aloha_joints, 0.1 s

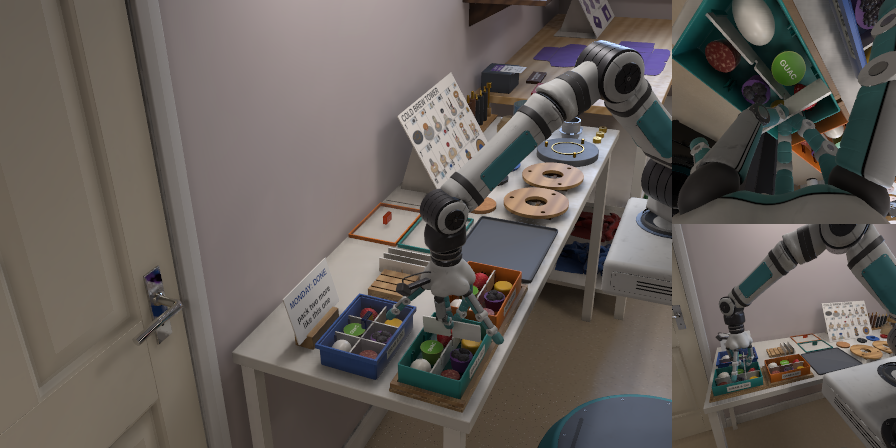R joints -51 33 92 0 59 143, 414 440 94, -4 -5 -100, -2 -100 5, 2, tips 0 -4 145, 112 -37 129, 6 10 146, -6 10 146, -112 -36 130. Torso joints 584. Base. Camera -2 1631 988, 43 -77 -47, -89 -46 -6
[-0.893, 0.574, 1.608, 0.000, 1.022, 2.487, 0.01, 0.000, -0.004, 0.145, 0.112, -0.037, 0.129, 0.006, 0.010, 0.146, -0.006, 0.010, 0.146, -0.112, -0.036, 0.130, 0.584, 0.000, 0.000, 0.000]

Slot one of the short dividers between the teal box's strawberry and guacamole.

[-0.904, 0.560, 1.636, -0.029, 0.983, 2.516, 0.00, 0.000, 0.011, 0.135, 0.112, -0.037, 0.129, 0.000, -0.002, 0.138, 0.001, -0.002, 0.139, -0.113, -0.037, 0.128, 0.584, 0.000, 0.000, 0.000]
